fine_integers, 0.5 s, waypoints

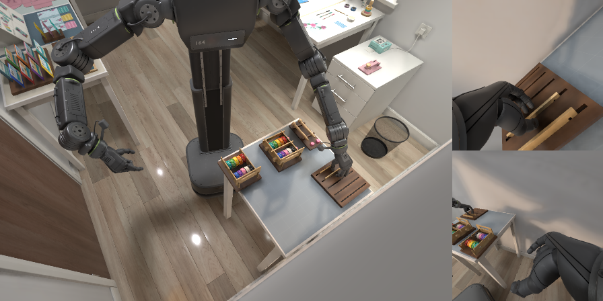R 425 -352 252, -35 53 -77, 92 35 -18, 39, tips 12 4 104, 12 74 105, 5 37 62, -8 34 56, -18 33 50. L 519 451 32, 2 0 -100, -93 -36 -2, 18, tips 13 -24 104, 20 -55 105, 5 -54 105, -8 -34 56, -18 -33 50. Base. Camera 906 -140 986, -53 12 -84, 21 98 1
42548,-35166,25195,-14717,-19917,-3052,3877,1230,409,10438,1201,7437,10523,544,3656,6242,-836,3362,5556,-1765,3332,4993,51906,45113,3209,-25844,17669,-185,1770,1277,-2420,10438,2007,-5479,10521,523,-5422,10476,-835,-3400,5555,-1803,-3289,5029,0,0,0

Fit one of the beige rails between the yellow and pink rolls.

42508,-35167,25211,-14717,-19921,-3055,3920,1227,420,10440,1204,7454,10523,546,3657,6252,-839,3368,5488,-1743,3334,5007,52030,45131,3098,-25828,17661,-192,645,1277,-3220,10438,1807,-5079,10521,323,-5022,10476,-836,-3400,5559,-1783,-3290,5037,-2,-5,-3
